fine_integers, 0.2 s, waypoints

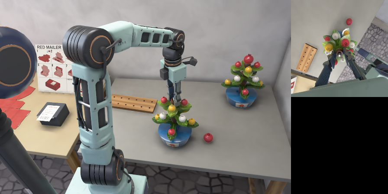R 416 -170 249, 0 -1 -100, -77 -64 0, 30. Base. Camera -312 -261 890, 73 22 -64, 20 -97 -10
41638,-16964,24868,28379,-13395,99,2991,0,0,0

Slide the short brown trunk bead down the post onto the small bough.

41637,-16964,24468,28437,-13350,177,4210,-19,-11,-1
